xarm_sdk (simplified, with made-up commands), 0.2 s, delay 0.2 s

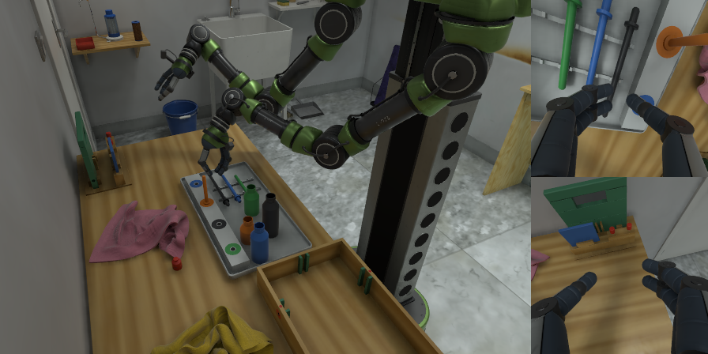R 576 -562 246, 69 -12 -71, -17 -99 0, 56, tips 0 -37 145, 12 36 147, -12 36 147. L 500 -246 79, 14 10 -98, 97 20 16, 16, tips 0 17 145, 12 -16 146, -12 -16 146. Base. Camera 790 755 786, -35 -74 -58, -90 43 0
right.set_servo_cartesian([575.6, -561.7, 245.8, 180.0, -44.8, -9.9])
right.set_gripper_position(380)
right.move_thumb(0.0, -37.4, 145.3)
right.move_index(11.5, 36.1, 146.9)
right.move_middle(-11.5, 36.1, 146.9)
left.set_servo_cartesian([500.4, -245.9, 78.6, 170.7, -3.7, 102.5])
left.set_gripper_position(107)
left.move_thumb(0.0, 17.1, 145.0)
left.move_index(11.5, -15.9, 146.4)
left.move_middle(-11.5, -15.7, 146.0)
base.move(0.0, 0.0, 0.0)

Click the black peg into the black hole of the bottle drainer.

right.set_gripper_position(381)
right.move_thumb(0.0, -37.0, 145.7)
right.move_index(11.5, 36.6, 147.2)
right.move_middle(-11.5, 36.6, 147.2)
left.set_servo_cartesian([500.5, -263.4, 72.5, 179.9, -14.8, 89.8])
left.set_gripper_position(106)
left.move_thumb(0.0, 17.4, 145.1)
left.move_index(11.5, -16.0, 146.3)
left.move_middle(-11.5, -15.3, 146.1)
base.move(0.1, 0.1, 0.0)
